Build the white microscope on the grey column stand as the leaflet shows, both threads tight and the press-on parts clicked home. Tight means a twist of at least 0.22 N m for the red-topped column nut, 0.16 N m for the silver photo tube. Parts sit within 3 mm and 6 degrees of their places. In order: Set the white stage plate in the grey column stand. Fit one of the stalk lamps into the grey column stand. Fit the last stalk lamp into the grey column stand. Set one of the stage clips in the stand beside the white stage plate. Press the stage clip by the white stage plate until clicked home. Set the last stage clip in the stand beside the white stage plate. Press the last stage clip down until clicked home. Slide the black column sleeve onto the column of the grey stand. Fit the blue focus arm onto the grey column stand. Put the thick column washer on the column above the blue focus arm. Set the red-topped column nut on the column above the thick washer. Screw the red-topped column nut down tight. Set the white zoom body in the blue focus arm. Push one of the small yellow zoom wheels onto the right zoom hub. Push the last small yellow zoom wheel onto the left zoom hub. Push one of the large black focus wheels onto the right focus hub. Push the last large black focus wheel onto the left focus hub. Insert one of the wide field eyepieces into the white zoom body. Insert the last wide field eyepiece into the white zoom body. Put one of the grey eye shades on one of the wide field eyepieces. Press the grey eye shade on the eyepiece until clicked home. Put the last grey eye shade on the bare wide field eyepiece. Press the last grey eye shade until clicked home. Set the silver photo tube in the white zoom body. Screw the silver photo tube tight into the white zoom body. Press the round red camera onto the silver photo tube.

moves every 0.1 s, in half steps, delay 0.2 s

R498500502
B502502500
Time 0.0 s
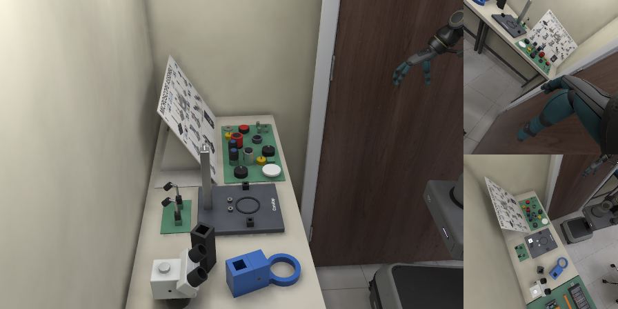C535 R648640552500600500400500509081t513490603i518589604m503590605e697609480

B506506502
B513513503
R496500497 B520519505
B526526506
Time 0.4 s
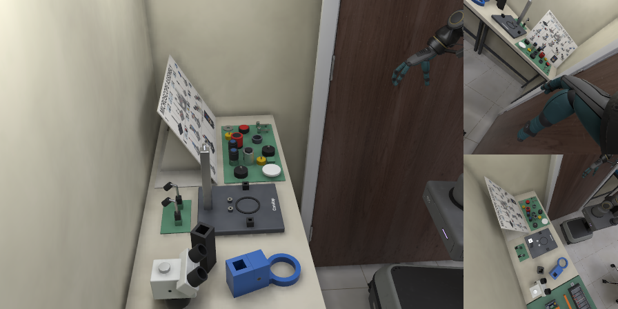C535 R645640550500600500400500509081t513490603i518589604m503590605e694609478

B531531508
B536537509
B541541510
B545545511
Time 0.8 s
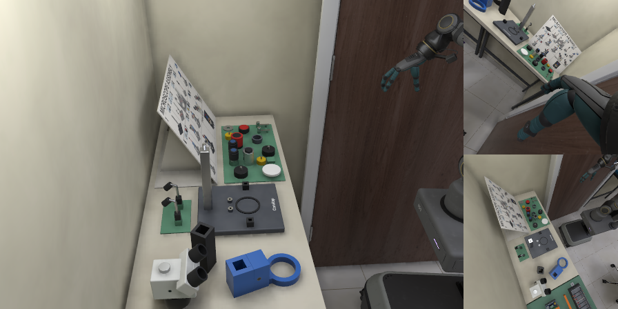C535 R628641535500600500400500506081t513490603i518589604m503590605e681609466

B548548512
B550551513
B551552513
B552553513
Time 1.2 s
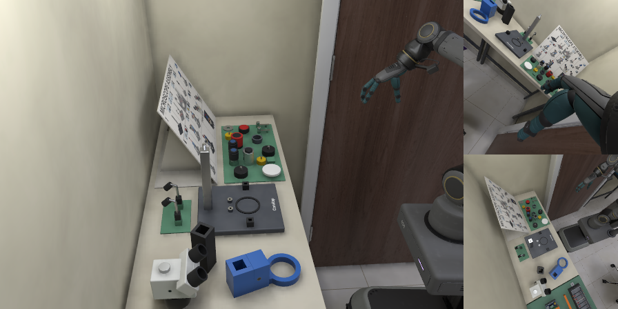C535 R605641514500600500400500502081t513490603i518589604m503590605e661609447

B552552513
B551551513
B548548512
B545545511
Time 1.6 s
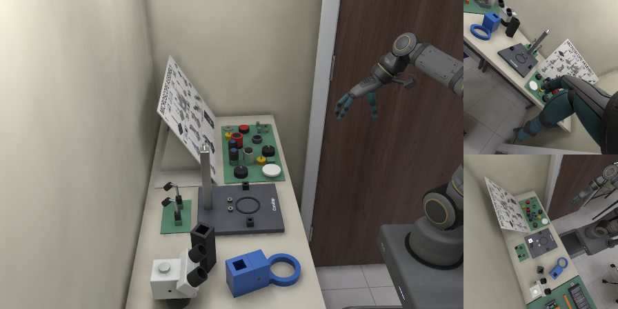C535 R584641493500600500400500499081t513490603i518589604m503590605e639609426

B541542510
B537537509
B532532508
B526526507
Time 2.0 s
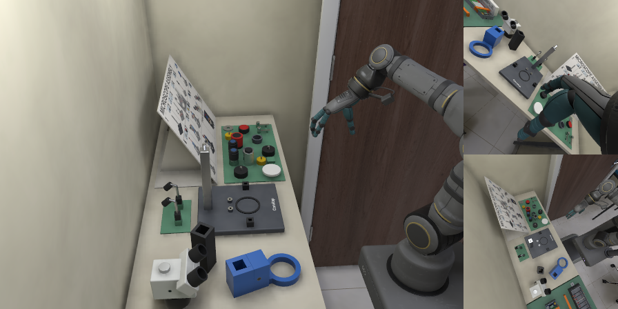C535 R565640473500600500400500496081t513490603i518589604m503590605e622609408

B520520505
B513513503
B506507501
hold
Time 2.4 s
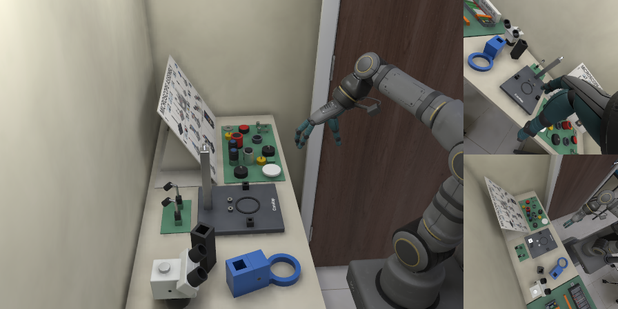C535 R555641463500600500400500495081t513490603i518589604m503590605e614609399

hold
hold
hold
R486518522t500501500i500499500m500499500
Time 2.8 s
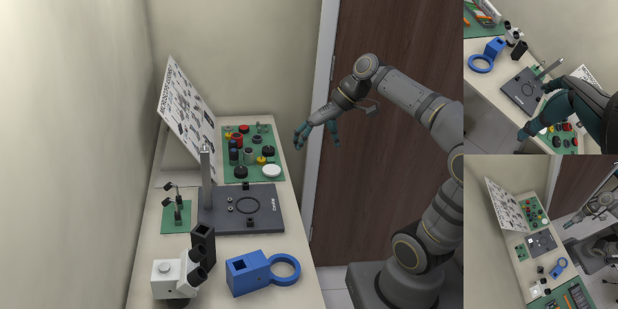C535 R555640463500600500400500495081t513490603i518589604m503590605e614609398

R471538545t500505501i500495501m500495500
R451560576t500504501i500495501
R439572594t500506501i500495501m500495500
R433580607t500503501i500498500m500499500
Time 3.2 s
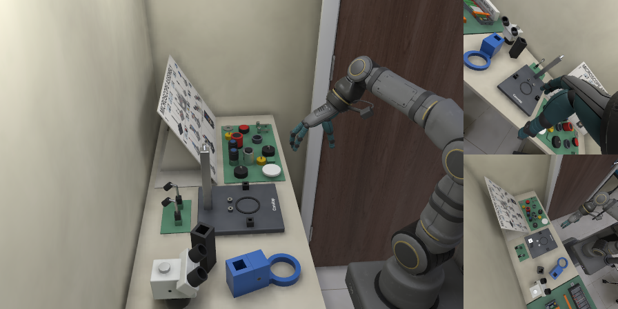C535 R551646469500600500400500495080t513493604i518585605m503586605e611608404

R430584611t500509501i500495501m500498500
R432586611t500501500i500499500m500498500
R433592607t500505501i500497501
R441602595t500511501i500492501m500495500
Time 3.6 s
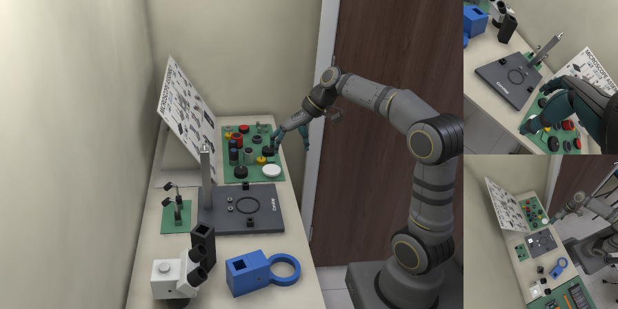C535 R539660488500600499400500494070t513500605i518581606m503583605e599610423

R451608578t500498499i500501499m500499500
R470598549i500503499
R485580524
R497548507
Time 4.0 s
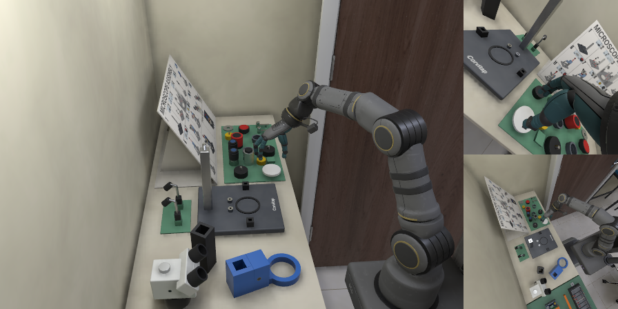C535 R530680503500600499400500494069t513499605i518580606m503581605e590617438

hold
hold
hold
hold
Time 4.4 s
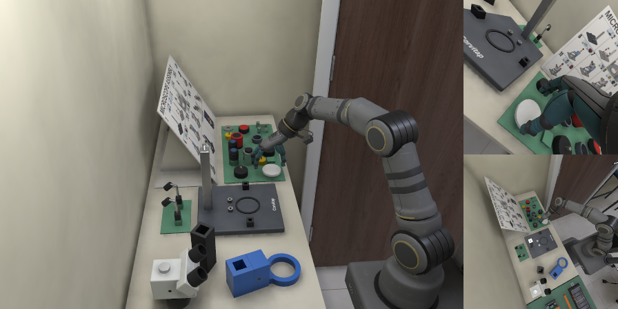C535 R530684504500600500400500495072t513497604i518581605m503581605e589619440

hold
R507506505
R512512510
R512524510
R505532505
R500526500
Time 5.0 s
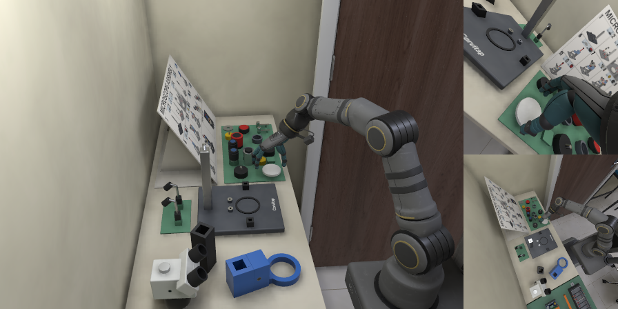C535 R532686505500600500400500495072t513497604i518581605m503581605e590619441

hold
hold
Rt500504500i500498500m500497500
Rt500510500i500492500m500492500
